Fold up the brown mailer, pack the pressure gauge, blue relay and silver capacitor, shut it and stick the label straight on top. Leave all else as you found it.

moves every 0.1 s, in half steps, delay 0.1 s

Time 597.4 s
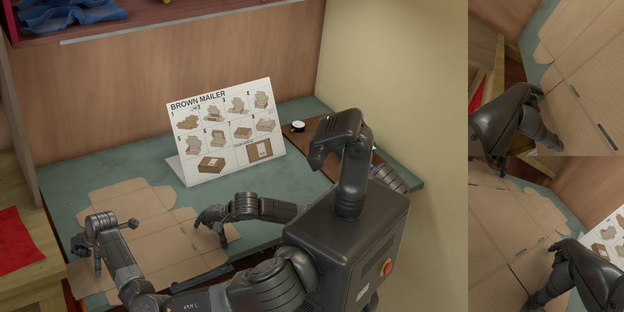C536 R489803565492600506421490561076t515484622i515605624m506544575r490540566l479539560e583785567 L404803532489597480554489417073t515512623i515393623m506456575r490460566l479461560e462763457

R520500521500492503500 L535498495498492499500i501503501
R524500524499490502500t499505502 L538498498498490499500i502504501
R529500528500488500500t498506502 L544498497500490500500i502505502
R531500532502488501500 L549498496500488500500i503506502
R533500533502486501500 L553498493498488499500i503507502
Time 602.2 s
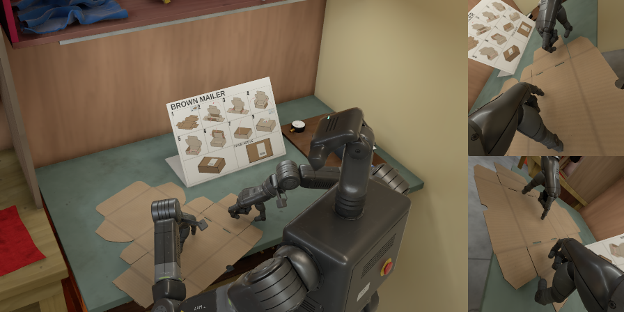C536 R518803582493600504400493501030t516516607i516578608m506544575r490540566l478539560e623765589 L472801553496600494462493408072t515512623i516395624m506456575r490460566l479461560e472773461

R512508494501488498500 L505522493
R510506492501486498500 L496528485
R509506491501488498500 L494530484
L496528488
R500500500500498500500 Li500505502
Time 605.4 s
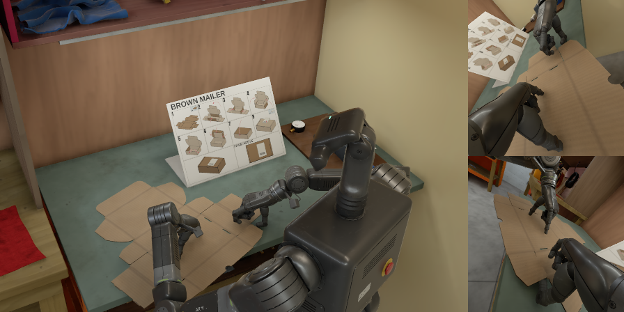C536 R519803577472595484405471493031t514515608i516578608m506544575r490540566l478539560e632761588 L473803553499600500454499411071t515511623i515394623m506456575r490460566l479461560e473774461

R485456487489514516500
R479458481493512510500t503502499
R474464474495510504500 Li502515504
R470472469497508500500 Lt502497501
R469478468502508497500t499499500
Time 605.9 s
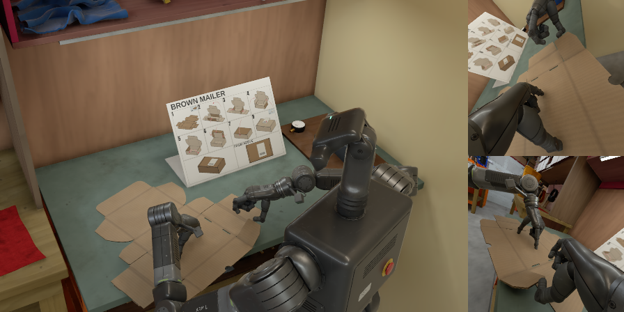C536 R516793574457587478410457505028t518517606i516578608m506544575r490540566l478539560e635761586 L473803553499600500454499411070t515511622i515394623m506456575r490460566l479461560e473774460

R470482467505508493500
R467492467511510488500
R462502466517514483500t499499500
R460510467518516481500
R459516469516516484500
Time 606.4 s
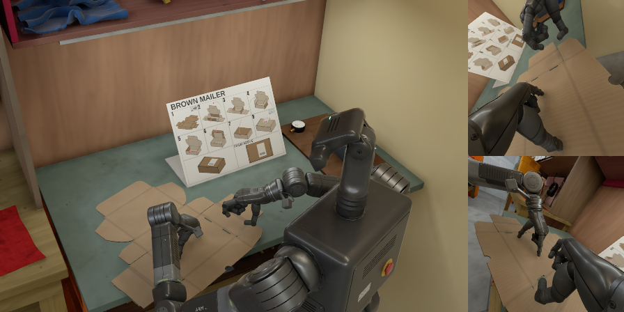C536 R508790566462592486407463510029t517517607i516578608m506544575r490540566l478539560e623773581 L473803553499600500454499411070t515511623i515394624m506456575r490460566l479461560e473774461

R462524466511510491500
R468528465
R473534469
R477538474
R482542480
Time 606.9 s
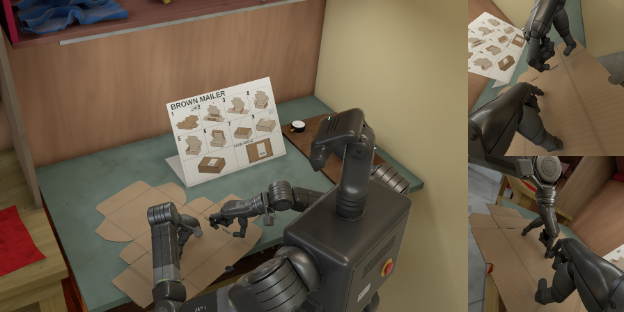C536 R500796558468595497406469514029t516516607i516578608m506544575r490540566l478539560e610783574 L473803553499600500453499412070t515511623i515394624m506456575r490460566l479461560e473774461

R486540485
R491528491
hold
R503480507
R511450515 Lt502498501
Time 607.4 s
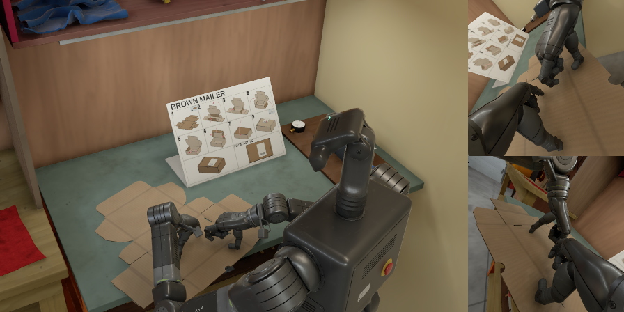C536 R497804555468595496406469514029t516516607i516578608m506544575r490540566l478539560e609786569 L473803553499600500453499412070t515510623i515394624m506456575r490460566l479461560e473774461

R525434534
R538436551
R551446567 Lt502497501
R556456573 Lt502497500
R539478576502498494500
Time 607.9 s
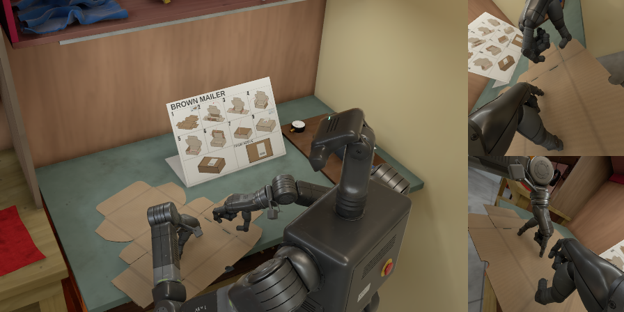C536 R504790564468595497406469514029t516516607i516578608m506544575r490540566l478539560e615779578 L473803553499600500453499412070t515511623i515394624m506456575r490460566l479461560e473774461

R512498574504492491500
R492510578505490489500
R486516583506490487500
R486516593505490486500 Li501515504
R487518598505488486500
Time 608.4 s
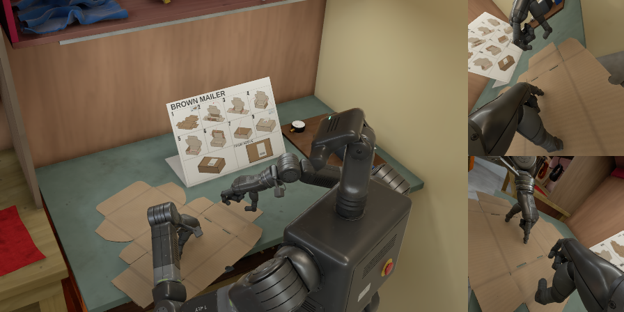C536 R509789583475597498403475508029t516516607i516578608m506544575r490540566l478539560e620767588 L473803553499600500453499412070t516510622i515394624m506456575r490460566l479461560e473774461

R488518601506488487500
R487520603508490489500
R486528593506490487500
R487538581506488487500
R489550565506488487500
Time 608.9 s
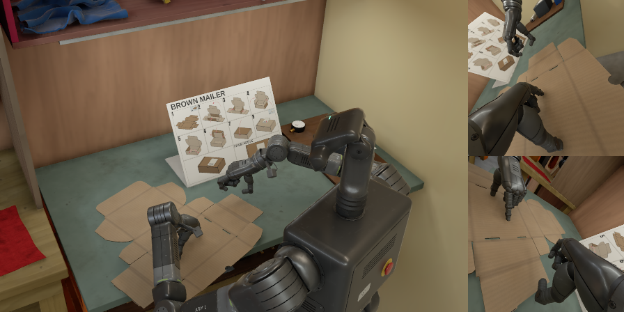C536 R507795608486599501401486497029t516516607i516578608m506544575r490540566l478539560e612761594 L473803553499600500453499412070t516510622i515394624m506456575r490460566l479461560e473774461

R490556549508490489500
R493542527506494492500
R496518512
R499504502
hold
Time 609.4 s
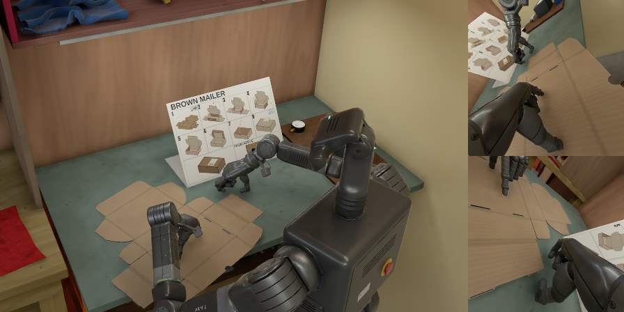C536 R506805619494600504401494490029t516516607i516578608m506544575r490540566l478539560e604762594 L473803553499600500453499412070t516510622i515394624m506456575r490460566l479461560e473774461

Lt501498501
hold
hold
hold
Lt500497500
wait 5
R506476487
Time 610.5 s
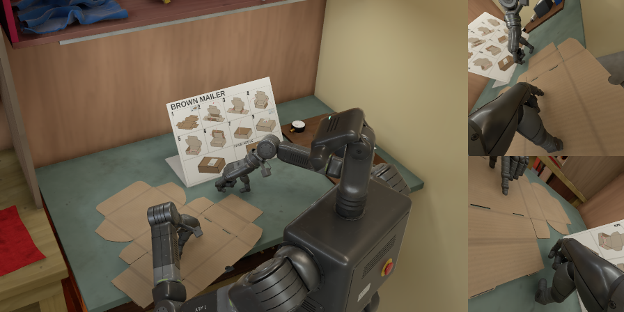C536 R506805619494600504401494490029t516516607i516578608m506544575r490540566l478539560e604762594 L473803553499600500453499412070t515510622i515394624m506456575r490460566l479461560e473774461

R518456471
R527458441
R533480411
R538492390
R539496381
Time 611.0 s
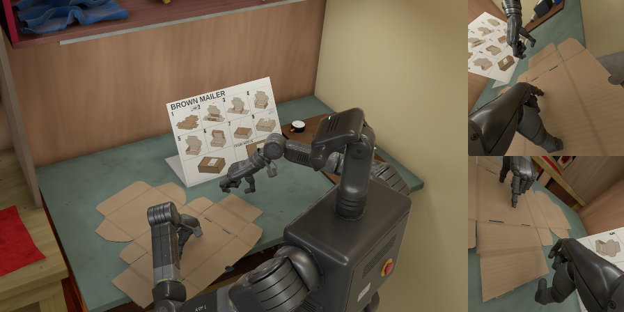C536 R511799608494600505401494490029t516516607i516578608m506544575r490540566l478539560e612760595 L473803553499600500453499412070t516510622i515394624m506456575r490460566l479461560e473774461

R540498384
R536504393498502499500
R526528421
R514548449 Li502515504
R504540476
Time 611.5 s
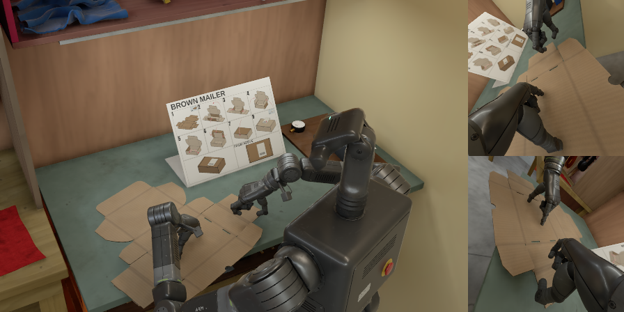C536 R520800582494600505401494491029t516516607i516578608m506544575r490540566l478539560e623762590 L473803553499600500453499412070t515510622i515394624m506456575r490460566l479461560e473774461

hold
R497502500
hold
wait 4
R495508497
R491518491
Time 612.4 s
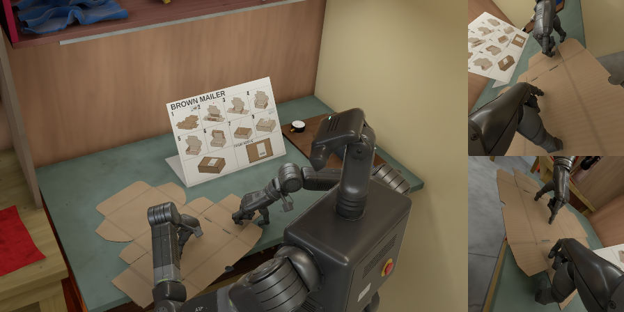C536 R521805579494600504401494491029t516516607i516578608m506544575r490540566l478539560e624764589 L473803553499600500453499412070t515510622i515394624m506456575r490460566l479461560e473774461

R489516488
R488506486
R488500486
R490500490499500502500
R495492497487500515500 Li503515504
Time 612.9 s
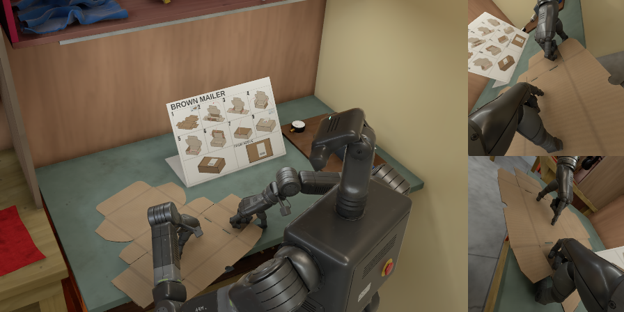C536 R519807576494600504401494491029t516516607i516577607m506544575r490540566l478539560e622767587 L473803553499600500453499412070t515510622i515394624m506456575r490460566l479461560e473774461

R499482502472500529500
R502472504463500540500
R502466504462502544500 Lt501498500
R499460502472508537500
R492458497482512526500
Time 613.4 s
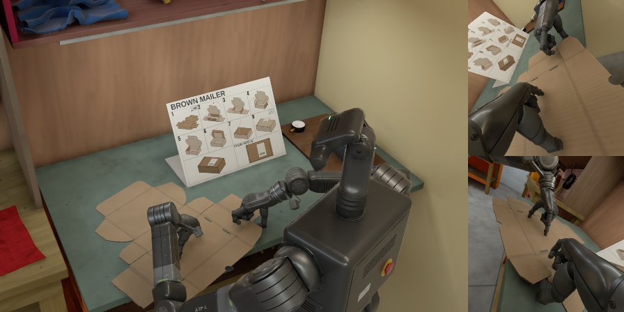C536 R518802575470594483405469495029t516516607i516578608m506544575r490540566l478539560e632763586 L473803553499600500454499411070t516510622i516394624m506456575r490460566l479461560e473774461

R485458487490512515500
R481460482495510507500 Li502514504
R477466477499508502500
R474472474500506500500
R470478469501506496500
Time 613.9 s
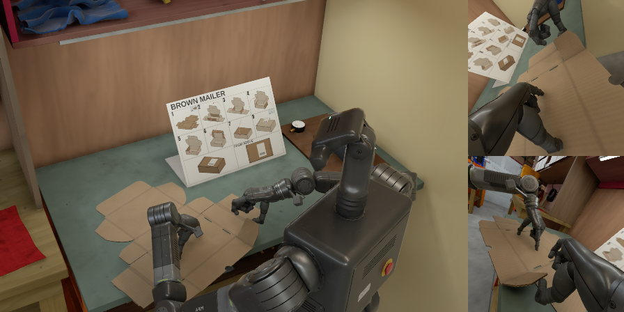C536 R515792572456587479410456507030t516516607i516578608m506544575r490540566l478539560e635765584 L473803553499600500454499411070t516510622i516394624m506456575r490460566l479461560e473774461

R469484468506508492500
R464496465512512486500
R461504465518514481500
R458514466518516481500
R459518469516516484500
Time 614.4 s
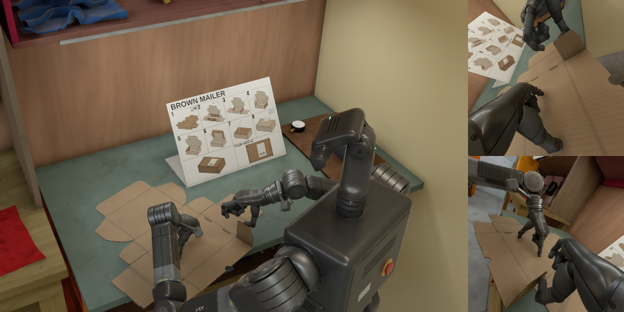C536 R507790564462592488408464511030t516516607i516578608m506544575r490540566l478539560e622776579 L473803553499600500454499411070t516510622i515394624m506456575r490460566l479461560e473774461

R462524466510510490500 Li501515504
R467528467
R473536469t500499500
R478540475
R484542481
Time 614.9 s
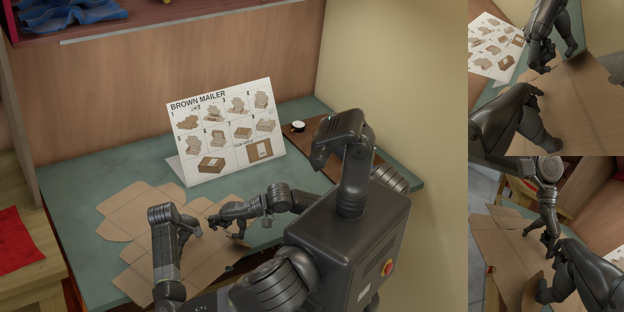C536 R499796557469595497406470516030t516516607i516578608m506544575r490540566l478539560e609785571 L473803553499600500453499412070t516510622i515394624m506456575r490460566l479461560e473774461

R488538486
R491526491
R496508499
R504482508t501500500
R512454521
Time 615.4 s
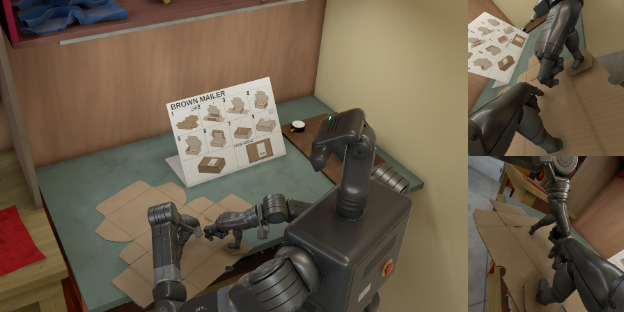C536 R497803554469595497406470515030t515516607i516578608m506544575r490540566l478539560e608788567 L473803553498600500453499412070t515510622i515394624m506456575r490460566l479461560e473774461

R527434538t501500500 Lt502498501i502515504
R543436554
R553448567
R553462574
R533482575501496496500
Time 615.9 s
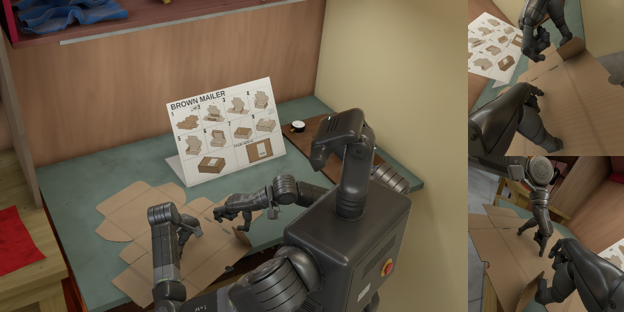C536 R505790564469595497406470516030t516516607i516578608m506544575r490540566l478539560e614780576 L473803554499600500453499412070t516510622i515395624m506456575r490460566l479461560e473774461

R509500575504492491500
R492512578506490487500
R488516584506490487500 Lt502498500
R486516593505488486500
R488518601506488487500
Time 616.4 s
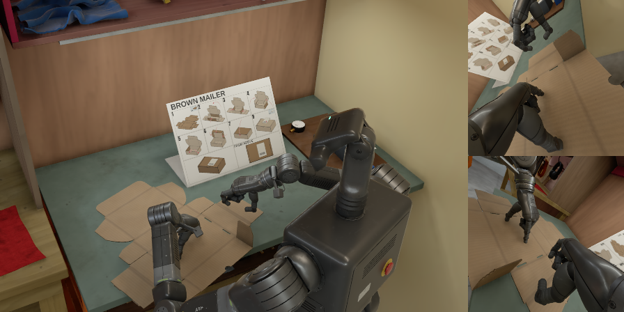C536 R509790583476597499403476509030t516516607i516578608m506544575r490540566l478539560e619769586 L473803554499600500453499412069t516510622i515394624m506456575r490460566l479461560e473774461

R488518604506490487500
R488522601506490487500
R489530592506490487500
R489540578505488489500 Li502514504
R489550561505488489500
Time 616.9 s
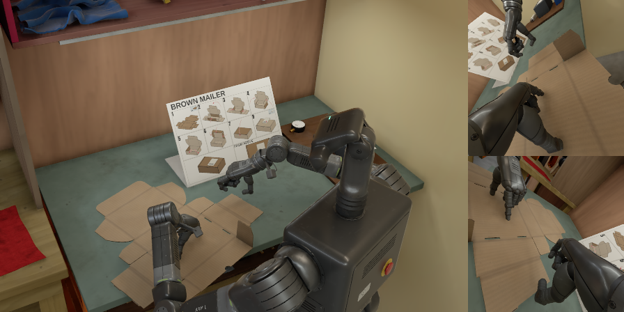C536 R507795608487599501401487498030t516516607i516578608m506544575r490540566l478539560e612763593 L473803554499600500453499412070t516510622i515394624m506456575r490460566l479461560e473774461

R491554545506490487500
R494540523
R498516510
R499502502
hold
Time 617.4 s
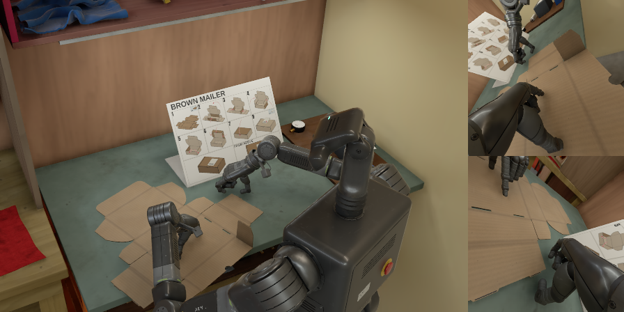C536 R506805618494600504401494492030t516516607i516578608m506544575r490540566l478539560e605763593 L473803554499600499453499412070t516510622i516394624m506456575r490460566l479461560e473774461

hold
hold
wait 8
Li501514503
hold
R497504498
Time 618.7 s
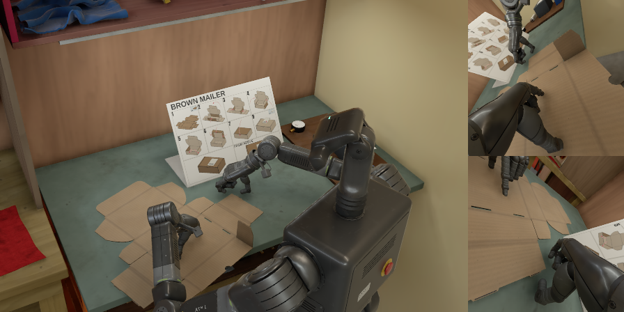C536 R506805618494600504401494492030t516516607i516578608m506544575r490540566l478539560e605763593 L473803554499600500453499412070t516510622i515394624m506456575r490460566l479461560e473774461

R493514495
R490516490
R488510486
R488502486
R489502488
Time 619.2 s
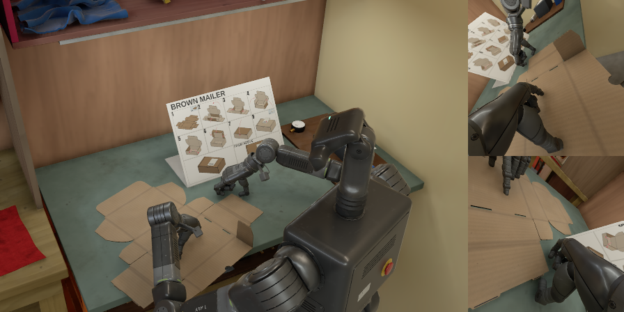C536 R505807616494600504401494492030t516516607i516578608m506544575r490540566l478539560e604764593 L473803554499600500453499412070t516510622i515394623m506456575r490460566l479461560e473774461

R493496493491498509500
R496488495478498524500t501500500
R500476497466500538500
R498466499461502546500
R495460497466506542500t503502499 Lt500498501
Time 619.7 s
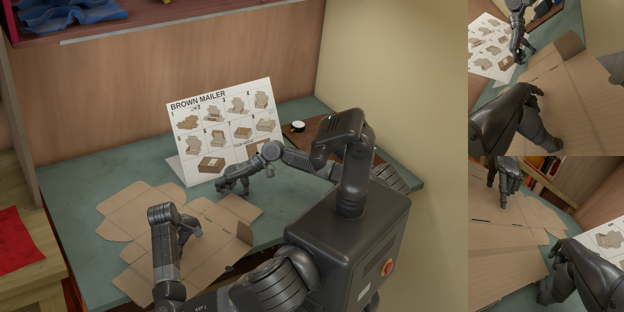C536 R504804615477597489403476493031t514515607i516578608m506544575r490540566l478539560e606766591 L473803554499600500453499412070t516510622i515394623m506456575r490460566l479461560e473774461

R491456491475510532500
R484454484486512520500t504502499
R479456478493510510500i500499500
R476464471497506505500t503505499i501495500
R474470467499498504500t502505500
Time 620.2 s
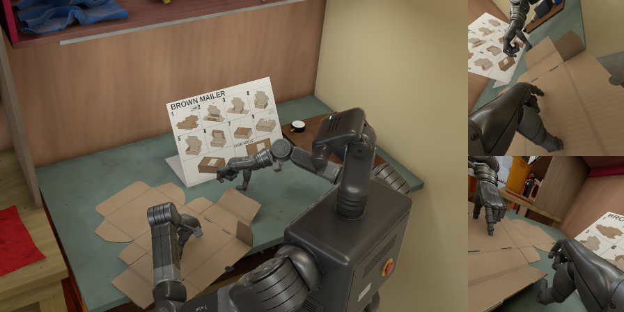C536 R502793613457588478410457505029t515517607i516577608m506544575r490540566l478539560e611770588 L473803553499600500453500411069t516510622i515395624m506456575r490460566l479461560e473774460

R473478462502492501500t502505500i501495500 Lt500498500
R471486458506488499500i500495500
R469500457514482490500i500495500
R472514456524472480500i501495500
R480522466529466476500t501501501i501495500
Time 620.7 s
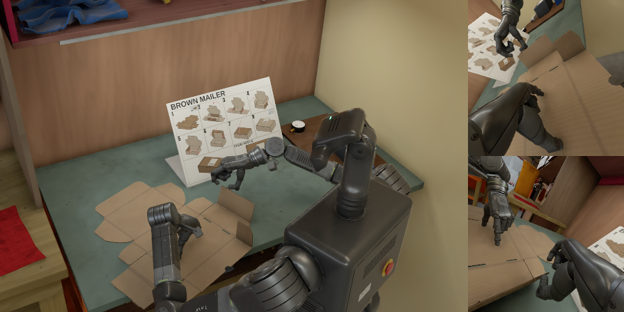C536 R497788604462590480409460493017t516524605i517569608m506544575r490540566l478539560e608768589 L473803553499600500454499411069t516510622i515395623m506456575r490460566l479461560e473774460

R492528480524466480500t501501502i501495500 Li503514504
R502528490519466487500t500500503i500495500
R503524492517466490500t500496503i500495500
R504508498513474492500i500495500
R504504501i500495500
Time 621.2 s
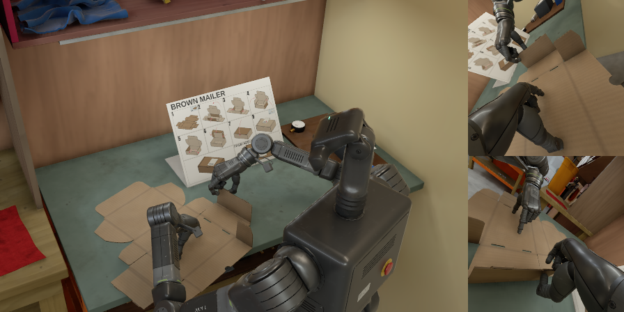C536 R496793601479597490411477461013t516525607i518562608m506544574r490540566l478539560e599764593 L473803553499600500454499411069t517510622i515395624m506456575r490460566l479461560e473774460

R504502501i500495500
R504502501i501495500
R504500501i501495500
R503500502i501495500
R500494503503500495500t501501499i500499499
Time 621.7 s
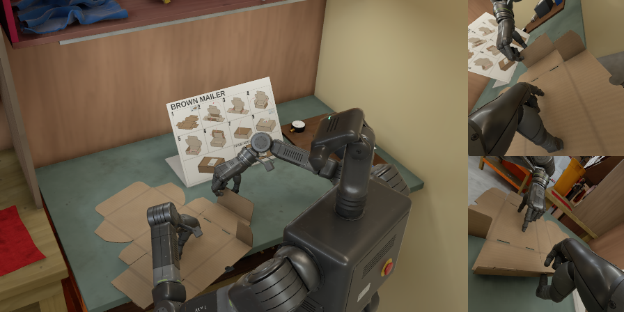C536 R498794601481598490412478458011t516523607i519555608m506544574r490540566l478539560e598763593 L473803553499600500454500411069t517510622i515395624m506456575r490460566l479461560e473774460

R498484503506500487500t501508498i501495496m500500498r500500499l501500499
R492462497506500487500t502516495i502489492m500500497r500500497l501500497
R483440486t503522491i504483487m500500497 Lt499498500
R471430468t502519490i503487490m500500497r500500497l501500497
R459432454t503523487i503484489r500500497l501500498e464476509
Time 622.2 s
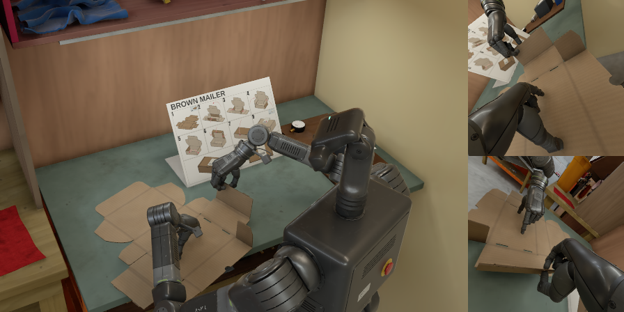C536 R497786600488599494411486457000t517531607i520547604m506545573r490540563l479539557e595760595 L473803553499600500454500411069t516510622i515396624m506456575r490460566l479461560e473774460

R446444441t504523486m500500497l500500498 Li502513503
R441462434t504523484i504483487m500500497r500500497l500500498
R450478446i504483484m500500497l500500498
R469490471t505523484
R499504509t503511494i502490493m500500499
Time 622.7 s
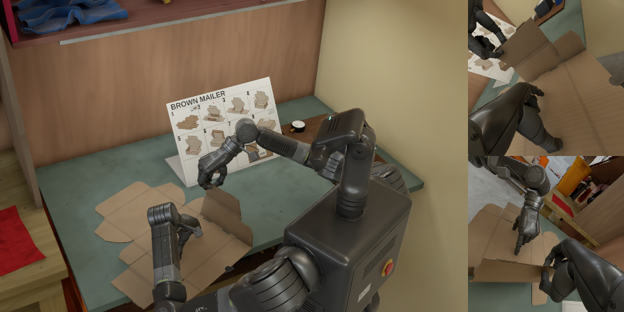C536 R487776587488599494411487456000t515532609i520548607m506546568r490540559l479540554e585756596 L473803553499600500454500411068t516509622i515396624m506456575r490460566l479461560e473774461

R528514544t500499500i500499500m500500502r500500501l500500501
R544524563t500498500i500501500m500500502
R541530560t500498499
R520516555t500497500i500503501
R491490555t500497500i499503501
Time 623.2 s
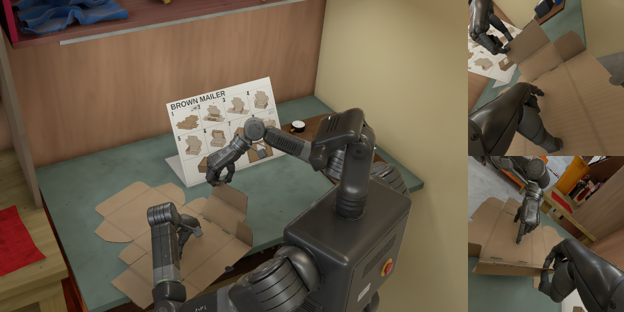C536 R494780598487599494411486457002t515530609i520549607m506546570r490540560l479540554e591757597 L473803553499600500454500411068t516509622i515396624m506456575r490460566l479461560e473774460

R466480552501504498500t500494499i498513501m500499501r500500502l500500502
R453496543502512497500t501491499i498518500m500500502r500501504l501499502
R449520538505520496500t500488499i498520499m500500502l501499503
R446534538505522496500t498487504i498518499m500500502r500501503
R453548533505522496500t499493502m500498503r500500502l500500502
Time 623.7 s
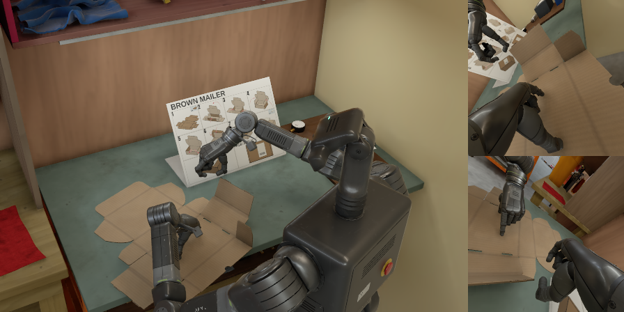C536 R486780609489599496407488465025t516518608i517570608m506545572r491540564l479539557e583753597 L473803553499600500454500411068t516509622i515396624m506456575r490460566l479461560e473774461

R462566522505522496500t500498499
R476578513505522496500t500503496l500500501
R487578505505522496500t501503497l500500501
R493574503505522496500
R494566501505522496500
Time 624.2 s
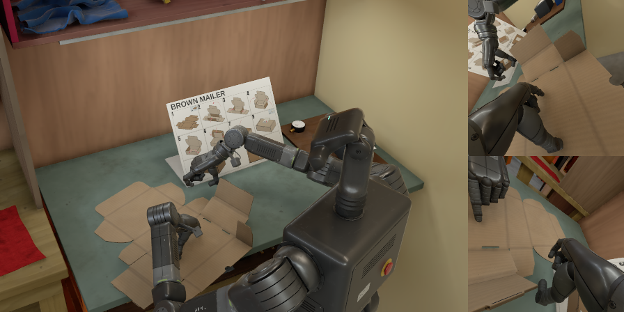C536 R479797614492600501402492482030t515516607i516578607m506543574r491540566l479539559e577757593 L473803554499600500454500411068t516509622i515396624m506456575r490460566l479461560e473774461

R497548500504516498500
hold
hold
Lt499499500
hold
hold
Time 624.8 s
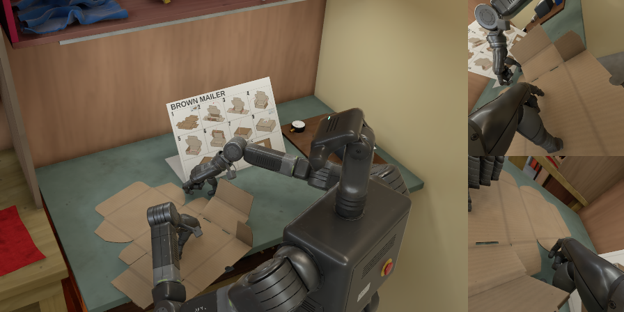C536 R479805614494600504401494491030t516516607i516578607m506543574r491540566l479539559e578761591 L473803553499600500454500411068t516509622i515396624m506456575r490460566l479461560e473774461

hold
R500500500
hold
hold
hold
hold
Lt498499500
hold
hold
Lt498498501
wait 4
R493510495
R490518490
R486516485 Lt498499500
R486506485
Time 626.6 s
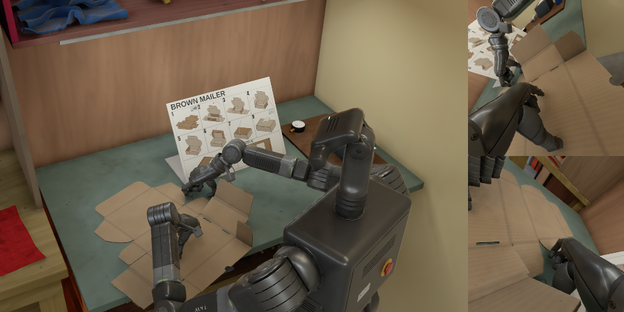C536 R478807613494600504401494491030t516516607i516578607m506543574r491540566l479539559e577761590 L473803554499600500454499411068t516509623i515396624m506456575r490460566l479461560e473774461

R488502486
R492500490499498502500
R495492494487498515500
R498484496472500529500
R498474499463502540500t504501499
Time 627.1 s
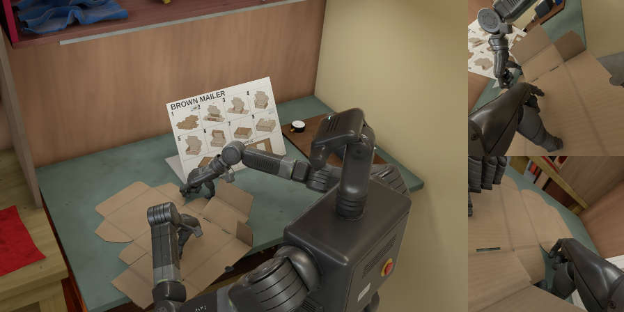C536 R476806611488599499401488491031t514515608i516578607m506543574r491540566l479539559e576762589 L473803554499600500454500411068t516509623i515396624m506456575r490460566l479461560e473774461

R498464499461504546500e530528489
R495458494470506540500t505502498e527524489
R489456488481510528500
R482456480490512515500
R480460476495512507500t504500499
